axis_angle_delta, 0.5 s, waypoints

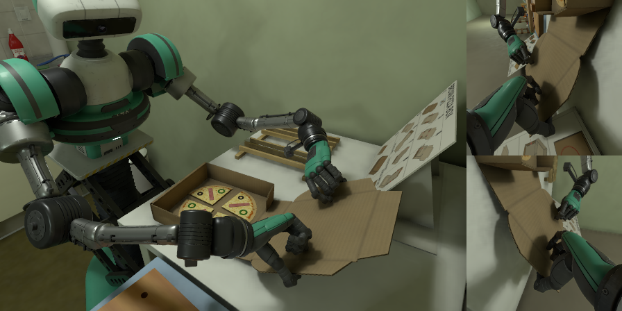R 731 -81 878, 79 18 -58, -17 98 8, 30, tips 16 15 108, 16 77 106, 6 44 74, -10 40 66, -22 39 60. L 720 136 878, 81 -10 -58, 7 99 -8, 30, tips 17 -15 108, 16 -77 106, 6 -43 74, -10 -40 66, -22 -39 59. Base. Camera 845 -441 1317, -51 69 -50, 82 58 -4

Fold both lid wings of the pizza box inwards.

right position: -0.2 0.4 1.1; rotation: -0.57 -0.04 -0.82 20.5; gripper: 2.9; thumb: -0.1 0.2 -0.2; index: -0.1 0.2 0.2; middle: 0.0 0.0 0.1; ring: 0.0 0.0 0.1; little: 0.0 0.0 0.0
left position: -0.2 -0.5 1.1; rotation: 0.58 0.01 0.82 20.4; gripper: 2.8; thumb: -0.2 -0.3 -0.2; index: -0.1 -0.2 0.3; middle: 0.0 0.0 0.0; ring: 0.0 0.0 0.0; little: 0.0 0.0 -0.1
base: 0.0 0.0 0.0
